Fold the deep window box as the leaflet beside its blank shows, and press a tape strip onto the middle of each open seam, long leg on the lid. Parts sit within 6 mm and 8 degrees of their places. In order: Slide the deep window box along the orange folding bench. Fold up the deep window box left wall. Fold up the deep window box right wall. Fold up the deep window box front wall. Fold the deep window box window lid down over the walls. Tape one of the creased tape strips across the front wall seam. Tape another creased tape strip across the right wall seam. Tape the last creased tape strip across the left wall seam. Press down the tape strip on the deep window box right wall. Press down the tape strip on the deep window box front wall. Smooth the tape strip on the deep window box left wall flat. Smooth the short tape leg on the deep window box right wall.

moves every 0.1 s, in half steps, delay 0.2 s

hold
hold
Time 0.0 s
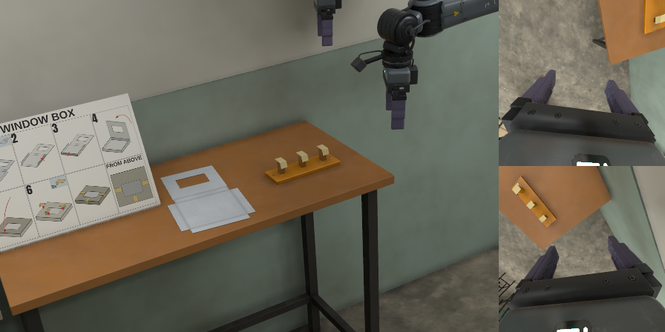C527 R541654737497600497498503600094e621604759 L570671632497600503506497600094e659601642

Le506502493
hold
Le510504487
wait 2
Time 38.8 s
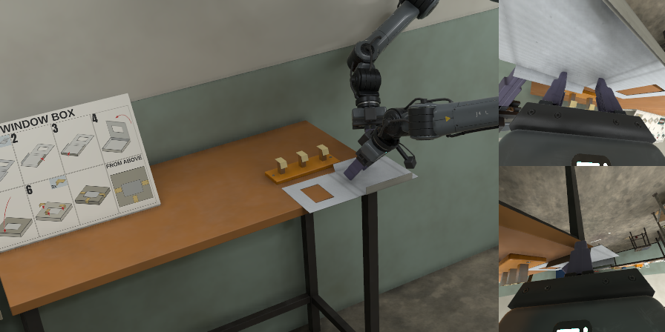C527 R566726696496577436600500495000e618645789 L551725673452578540436500423055e653660610

R508490464
R503496468
R499500474
R499504478
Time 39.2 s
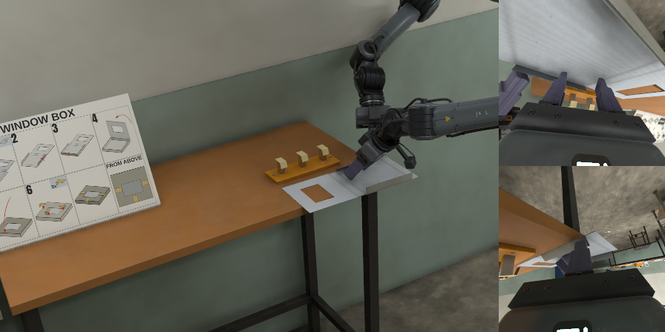C527 R568723689497577436600500495000e618647787 L551725672452578540436500424055e653660610

R499506487
R502508495
hold
hold
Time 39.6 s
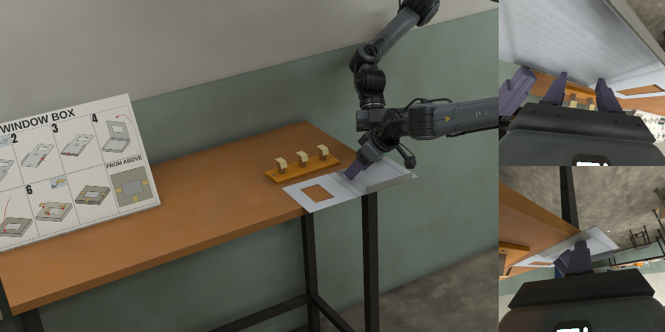C527 R568724685497577436600500495000e617649784 L551725672452578540436500424055e653660610

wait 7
R502500499
R502490499
R503476501
R505462506500508500500e516490517
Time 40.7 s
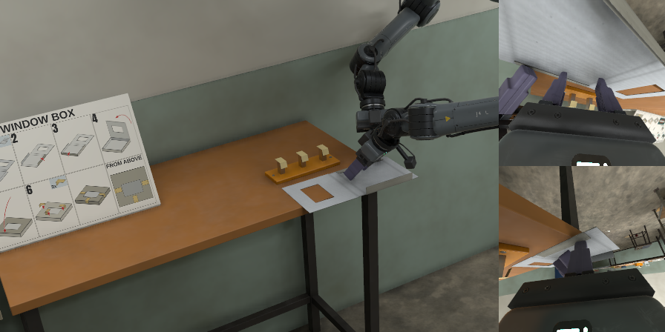C527 R568724685497577436600500495000e617649784 L551725672452578540436500423055e653660610

R512458512500516500500
R525476511500528500500
R532498508500538500500
R537510505498542501500
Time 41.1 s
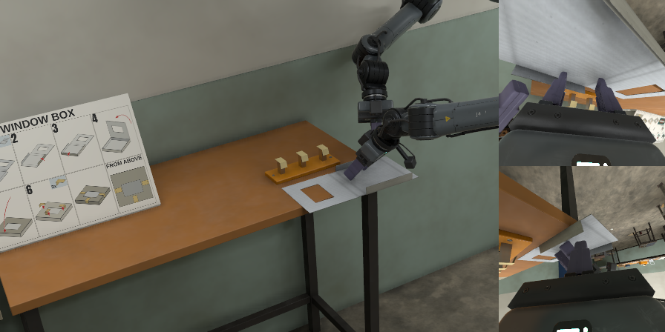C527 R569717687493577436599500489000e620647788 L551725672452578540436500423055e653660610

R536510508498542501500
R537510510500542500500
R537510510500544500500
R539510509500544500500
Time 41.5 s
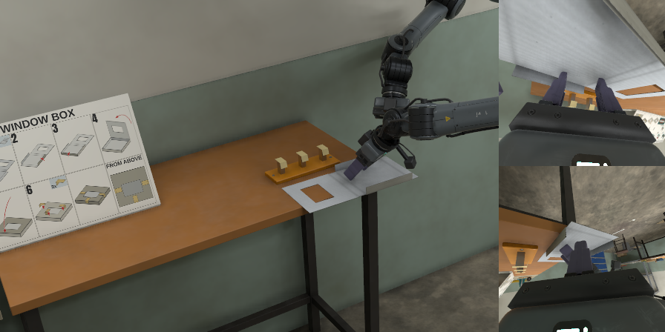C527 R576717688474576441591500460000e641647788 L551725672452578540436500423055e653660610

R537512510501540502500
R527520507501530502500
R515526504500518500500
R505518502
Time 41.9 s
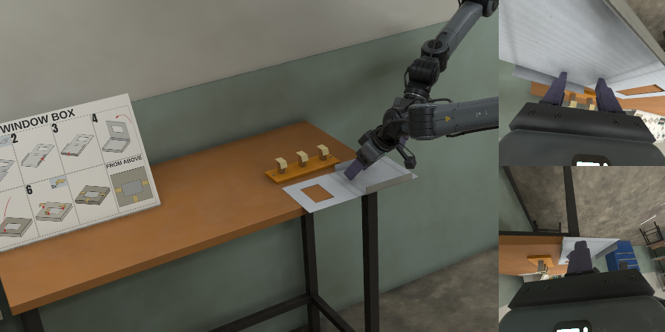C527 R584719691457577452574500433000e664646781 L551725672452578540436500423055e653660610

hold
R502502499
hold
R501502497
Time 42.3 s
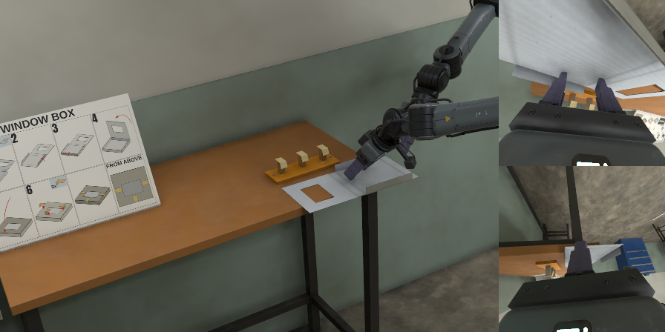C527 R586723692453577456568500427000e669647777 L551725672452578540436500423055e653660610

R498518495
R493536494
R490542493
R490540493
R487524490500502500500
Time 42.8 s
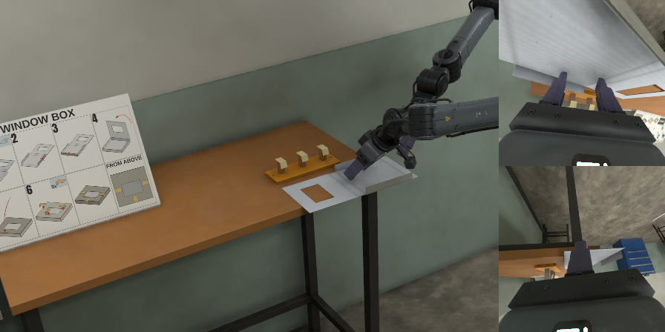C527 R585727691453576456568500427000e668649775 L551725672452578540436500423055e653660610

R483506490
R484492494
R489482496
R491476495
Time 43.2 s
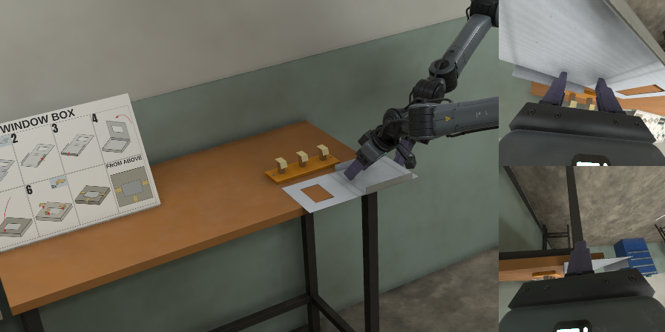C527 R581732689453576456568500426000e664653772 L551725672452578540436500423055e653660610

R489474494
R483472490
R477476488
R470478483
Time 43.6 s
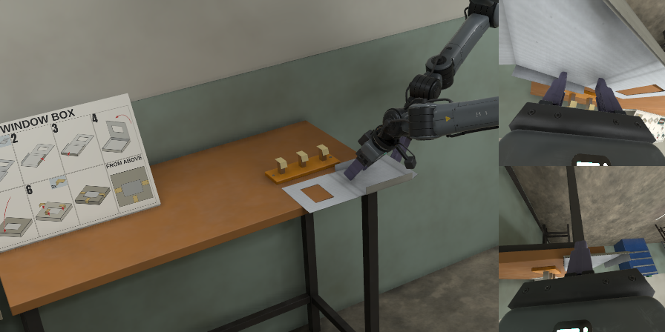C527 R579728688453577457568500426000e664653772 L551725672452578540436500423055e653660610

R464478479
R466484478
R476494480
R484502483
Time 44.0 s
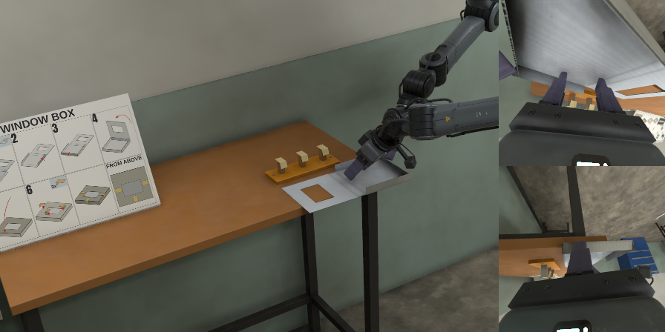C527 R574724685453577457568500426000e660655771 L551725672452578540436500423055e653660610

R488504488
R494506492
R496506495 L505514498
hold
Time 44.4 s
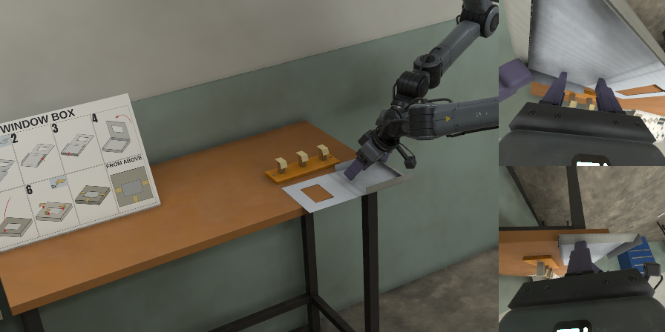C527 R570723682453577457568500426000e657658768 L551725672452578540436500423055e653660610

hold
hold
R502502499
hold
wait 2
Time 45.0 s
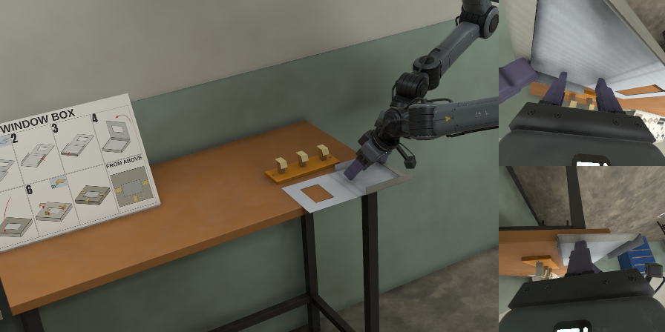C527 R569724681453577456568500426000e657658768 L551725672452578540436500423055e653660610

R502500499
R502490499
R502478499
R505466502
R509460505
R508474503
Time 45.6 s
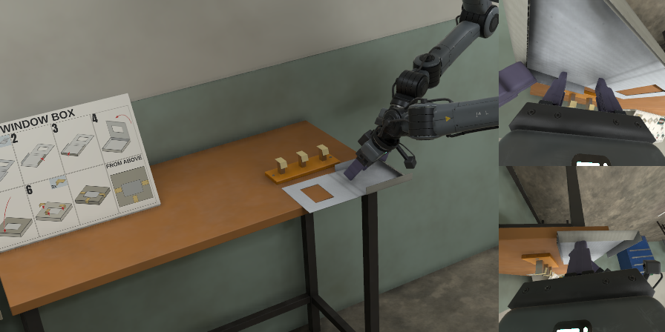C527 R569720681453577456568500426000e657657769 L551725672452578540436500423055e653660610

hold
hold
hold
hold
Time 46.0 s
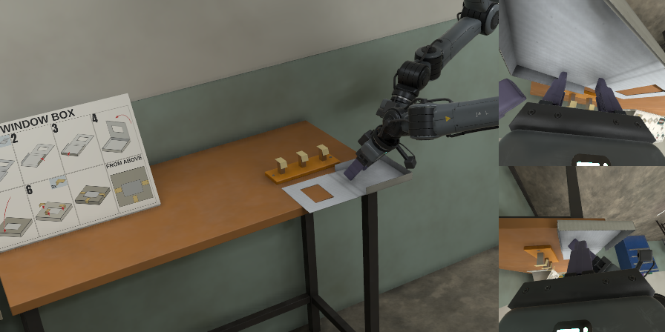C527 R570716682453577456568500426000e658657770 L551725672452578540436500423055e653660610

hold
L504510498
L502508499
L497508499499496498500
L489508500499492498500
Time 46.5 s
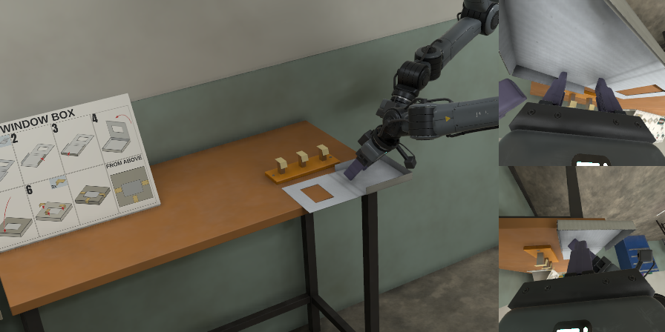C527 R570716682453577456568500426000e658657770 L551725672452578540436500423055e653660611

L482508504500488500500
L476508506500486500500
L476508506499486498500
L476508506499486498500
